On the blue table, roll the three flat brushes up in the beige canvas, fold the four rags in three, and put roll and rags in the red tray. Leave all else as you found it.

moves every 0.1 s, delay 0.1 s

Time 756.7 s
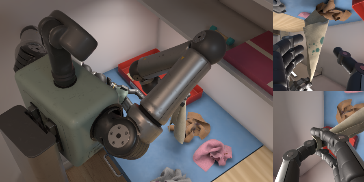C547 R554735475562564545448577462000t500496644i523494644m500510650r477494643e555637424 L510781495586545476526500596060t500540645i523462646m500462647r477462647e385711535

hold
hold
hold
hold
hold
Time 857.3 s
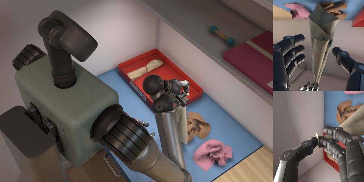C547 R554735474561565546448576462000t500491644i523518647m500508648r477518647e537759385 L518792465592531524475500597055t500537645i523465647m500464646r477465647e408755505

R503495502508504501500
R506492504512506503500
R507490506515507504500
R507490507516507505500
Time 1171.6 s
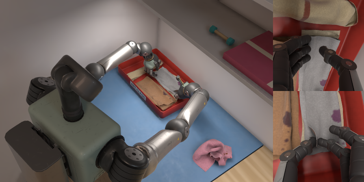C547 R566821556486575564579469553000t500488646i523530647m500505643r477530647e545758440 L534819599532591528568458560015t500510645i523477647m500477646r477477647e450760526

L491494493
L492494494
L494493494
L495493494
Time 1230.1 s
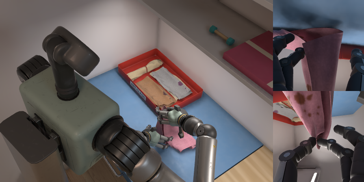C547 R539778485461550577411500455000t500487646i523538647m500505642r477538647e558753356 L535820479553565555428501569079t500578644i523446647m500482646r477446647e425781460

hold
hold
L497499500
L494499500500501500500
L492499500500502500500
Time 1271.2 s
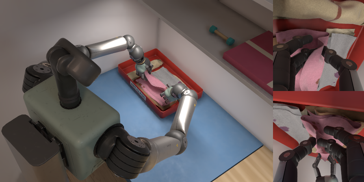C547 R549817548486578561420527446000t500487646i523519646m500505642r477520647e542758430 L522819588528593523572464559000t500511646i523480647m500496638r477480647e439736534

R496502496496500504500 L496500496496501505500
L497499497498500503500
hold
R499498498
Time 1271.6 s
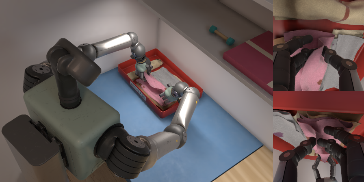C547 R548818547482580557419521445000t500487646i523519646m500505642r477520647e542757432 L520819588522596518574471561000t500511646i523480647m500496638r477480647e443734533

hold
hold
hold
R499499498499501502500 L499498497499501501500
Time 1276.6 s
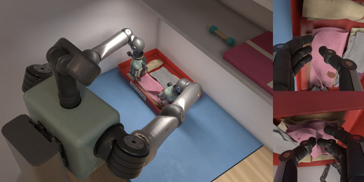C547 R544820545470585543417499444000t500487646i523519646m500505642r477520647e539740445 L510811580508599506580490558013t500510645i523480647m500479646r477480647e446742528

L501490495502501498500e505527482
L497491496502500498500e510530475
R499497497501500500500 L492492496e510524477
L491493496501499499500e508515483
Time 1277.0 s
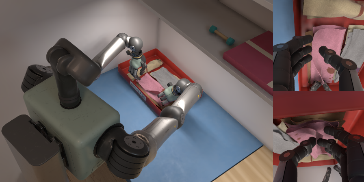C547 R544820545470585544417499444000t500487646i523519646m500505642r477520647e539743444 L508809579511599508580486558013t500510645i523480647m500479646r477480647e450754519

L496489497e508510486
L497489497501500498500e508508487
L497490497e505506491
L497493497502500499500
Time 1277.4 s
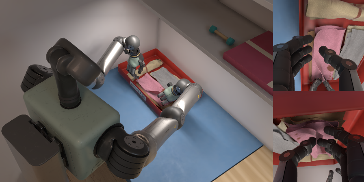C547 R544820545470585544417499444000t500487646i523519646m500505642r477520647e539743444 L507805579514599509579483559013t500510645i523480647m500479646r477480647e454758513

hold
hold
hold
hold
R499498497
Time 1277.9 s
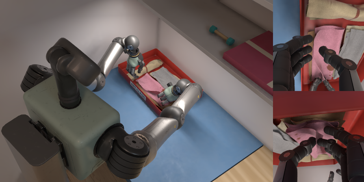C547 R544820545470585544417500444000t500487646i523519646m500505642r477520647e539742444 L507805579514598511579482558013t500510645i523480647m500479646r477480647e454759512

L500497498
L501496498
hold
hold
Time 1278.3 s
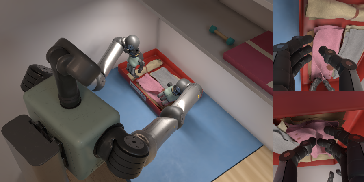C547 R544820545470585544417500444000t500487646i523519646m500505642r477520647e539742444 L507804579514598511579482558013t500510645i523480647m500479646r477480647e454758512

hold
Rt500503499m500508503
hold
Rm500508503
Rm500508502
Rm500507502
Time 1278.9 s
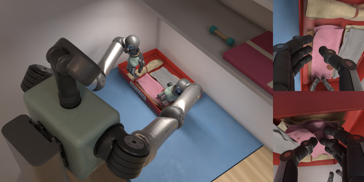C547 R544820545470585544417500444005t500490645i523519646m500512645r477520647e539742444 L507804579514598511579482558013t500510645i523480647m500479646r477480647e454758512

Rm500507501
Rm500507501
hold
hold
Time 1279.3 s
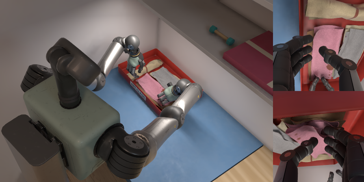C547 R544820545470585544417500444013t500490645i523519646m500521646r477520647e539742444 L507804579514598511579482558013t500510645i523480647m500479646r477480647e454758512

hold
R498496496
R498494496
R497492495
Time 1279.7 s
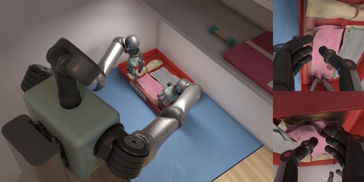C547 R544820545470585544417500444014t500490645i523519646m500522646r477520647e540743443 L507804579514598511579482558013t500510645i523480647m500479646r477480647e454758512

R496491495
R496491495
R495491494
R494491494
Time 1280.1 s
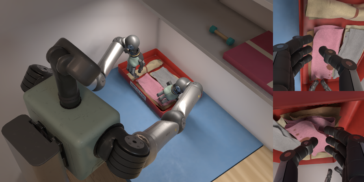C547 R543817543470585544417500444015t500490645i523519646m500522646r477520647e541747440 L507804579514598511579482558013t500510645i523480647m500479646r477480647e454758512

R494491494
R494492494501500499500
R494493494501500498500
R494493493501500497500
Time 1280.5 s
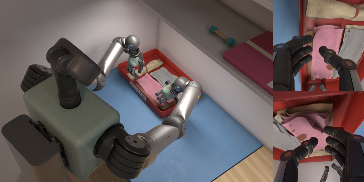C547 R541813542471585545417501444015t500490645i523519646m500522646r477520647e541752436 L507804579514598511579482558013t500510645i523480647m500479646r477480647e454758512

R494492493502500497500
R495493493502500498500
R495492494502500498500
R496492495502500497500
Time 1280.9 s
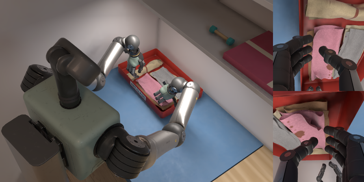C547 R539811539474585547417505444015t500490645i523519646m500522646r477520647e541757432 L507804579514598511579482558013t500510645i523480647m500479646r477480647e454758512

R496492495502500497500
R497491495502500496500
R497490495502500496500
R497490495502500497500
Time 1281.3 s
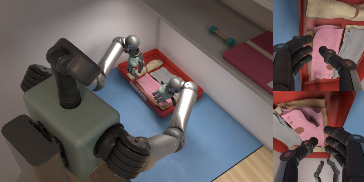C547 R537807538479584549417512445015t500490645i523519646m500522646r477520647e540761428 L507804579514598511579482558013t500510645i523480647m500479646r477480647e454758512

R498490496502500497500
R498492497502500497500
R499495497
R500497498501500499500
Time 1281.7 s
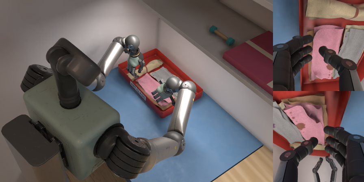C547 R537804537483584552418517445015t500490645i523519646m500522646r477520647e541762426 L507804579514598511579482558013t500510645i523480647m500479646r477480647e454758512

hold
hold
R499496496501499499500t500492500i500497500m500494500r500497499 L499496498501499498500t500508500i500504500m500505500r500504500
R499493493502499498500t500489500i500501500m500497500r500500499 L500494498503499496500t500511500i500501500m500501500r500501500e498508494
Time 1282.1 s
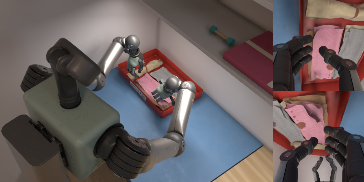C547 R537804537483583553418518445015t500490645i523519646m500522647r477520647e541763426 L507804579514598511579482558013t500510645i523480647m500479646r477480647e454759512

R499491489503499497500t500486500i500505500m500502500r500504499 L501492497505498494500t500514500i500496500m500497500r500496500e496515489
R500489486503499496500t500487500i500509500m500508500r500509500 L501490497506497493500t500513500i500492500m500492500r500491500e492518487
R500488484503499496500t500487500i500511500m500510500r500511500 L501489497507497492500t500513500i500489500m500490500r500489500e488518488
R500487485504499496500t500487500i500511500m500511500r500511500 L500490497507497491500t500513500i500489500m500489500r500489500e485518489
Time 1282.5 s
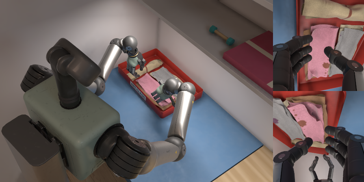C547 R537800532487582556420524445031t500476645i523524647m500524647r477524646e542766420 L508801579523596519575470559030t500524645i523477647m500476646r477476647e452766505

R501489485504498496500t500487500i500511500m500511500r500511500 L500491497507497491500t500513500i500488500m500488500r500489500e483519490
R501489484504498495500t500487500i500511500m500512500r500512500e511503483 L501490497507497491500t500512500i500488500m500488500r500488500e480518491
R501489483504499495500t500487500i500512500m500512500r500512500e517499480 L501490497507497492500t500512500i500488500m500488500r500488500e477517494
R501488483504499496500t500488500i500512500m500512500r500512500e518497480 L500490496507497492500t500513500i500488500m500488500r500488500e473515498
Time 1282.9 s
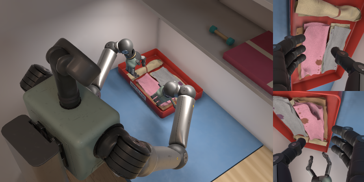C547 R537795526491579561423533445059t500461645i523538647m500538647r477538646e546768412 L509797579533589530567455559058t500538645i523462647m500463647r477463647e445774500

R501489482504498496500t500488500i500512500m500512500r500512500e517497480 L500491496507497491500t500513500i500488500m500488500r500488500e469514500
R501490482504498496500t500488500i500512500m500512500r500512500e514499480 L500491496507497491500t500513500i500489500m500488500r500488500e467513501
R501491482504499497500t500487500i500512500m500512500r500511500e513498480 L500491496507497493500t500512500i500489500m500489500r500489500
R502491482504499497500t500487500i500511500m500511500r500511500e515495478 L500490495506497494500t500512500i500489500m500489500r500489500
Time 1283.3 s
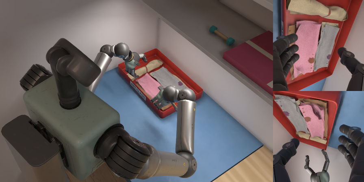C547 R538791519494576565427541446087t500447645i523552647m500552647r477552647e553768403 L509793578542581542558441556087t500553645i523448647m500448647r477448647e432780499

R503491480503499498500t500487500i500511500m500511500r500511500 L500490494505498494500t500513499i500488499m500489499r500489499
R503491479503498498500t500488500i500511500m500511500r500511500 L500491492505498495500t500511500i500488499m500489500r500489499
R502492479504498498500t500487500i500511500m500511500r500511500 L498491491505497496500t500511500i500489499m500489500r500489499
R504492479504499498500t500490500i500509500m500509500r500509500 L497490490504497496500t500509500i500491500m500492500r500491500
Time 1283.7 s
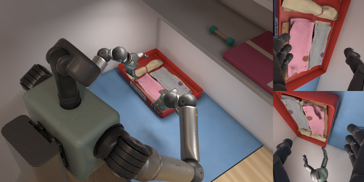C547 R540787510495572569429546447117t500433645i523567647m500567647r477567647e557767393 L510789575546574549551433553115t500566645i523434647m500434647r477434647e422782499

R504492477504499498500 L497490489504497495500t500506500i500494500m500494500r500494500
R504492478504499498500i500502500m500502500 L497490488505497496500t500505499r500497500
R504493477503499498500 L497490487505498496500t500503500
R504492477503499498500 L497490487505498496500
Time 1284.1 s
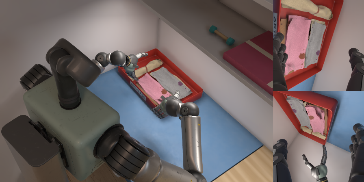C547 R542784501496568573431551449126t500425645i523574647m500574647r477574647e558768381 L509785570548567556545426550126t500574645i523426646m500426647r477426646e411782499

R503493477504499499500 L496491487505497496500t500501500
R503493477504499499500 L496491487504497495500
R503494477503498498500 L497491487504497496500
R504494478503498498500 L497491487504498497500
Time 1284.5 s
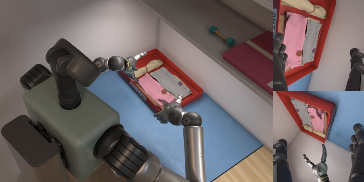C547 R544781491497564576433555450126t500424645i523574647m500574647r477574647e559767368 L508781565549560562537420547126t500575645i523426646m500426647r477426646e398777505

R504495478503499499500 L497492488504499497500
R503495477503498500500 L497492487503499497500
R502494477503498501500 L497490487502499498500
R502495478503498501500 L498490486502499498500
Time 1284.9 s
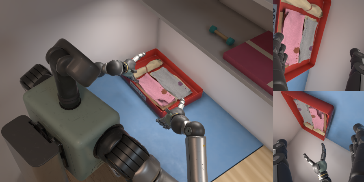C547 R546779482495561579435558451126t500424645i523574647m500574647r477574647e559763354 L507778560550555567533417544126t500575645i523426646m500426647r477426646e391771512

R503496478503498500500 L498491486503499498500
R503496478e494492471 L497492486
R503495477502499500500e492491472 L497491486502500498500
R502495477503498501500e488494472 L497491484502500498500
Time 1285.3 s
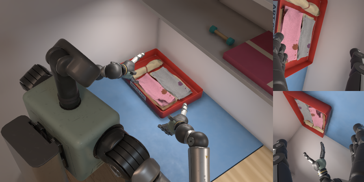C547 R548777472493558581436560452126t500424645i523574647m500574647r477574647e556759341 L506774553551552569531415542126t500575645i523426646m500426647r477426646e388760521

R502496478503498501500e487493473 L497491485503499498500
R502497478502498500500 L498493484502499498500
R502497482502498500500 L497494488502499499500
R500498487502499500500 L497498489
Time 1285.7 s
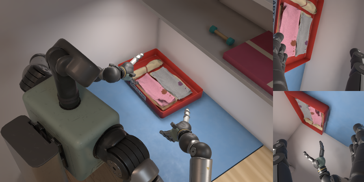C547 R549776463490555583437561452126t500424645i523574647m500574647r477574647e552755330 L505771547551548571528412539126t500575645i523426647m500426647r477426646e390742534

hold
R499499498 L498501497500500500500
hold
hold
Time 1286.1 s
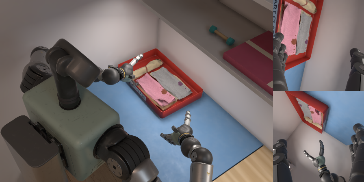C547 R549775460490554584437561453126t500424645i523574647m500574647r477574647e550754328 L505770546551547572527412538126t500575645i523426647m500426647r477426646e390738535

hold
hold
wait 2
R499500499 L499501500
L499502501
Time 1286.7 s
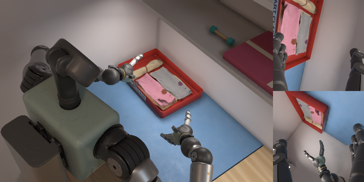C547 R550775460490554584437561453126t500424645i523574647m500574647r477574647e550754327 L505770546551547572528412538126t500575645i523426647m500426647r477426646e390739535

R499500500
hold
hold
hold
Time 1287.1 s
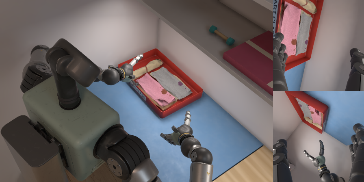C547 R550776461490554584437561453126t500424645i523574647m500574647r477574647e550754328 L505771546551547572528412538126t500575645i523426647m500426647r477426646e390738535

hold
hold
hold
hold
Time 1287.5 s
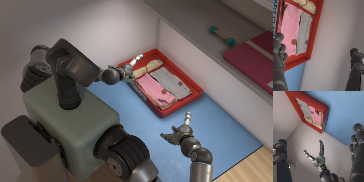C547 R550776461490554584437561453126t500424645i523574647m500574647r477574647e550754328 L505771546551547572528412538126t500575645i523426647m500426647r477426646e390738535

hold
hold
hold
hold
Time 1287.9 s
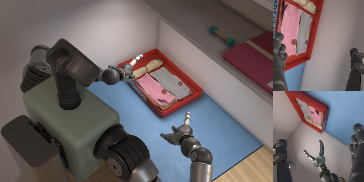C547 R550776461490554584437561453126t500424645i523574647m500574647r477574647e550754328 L505771546551547572528412538126t500575645i523426647m500426647r477426646e390738535

done
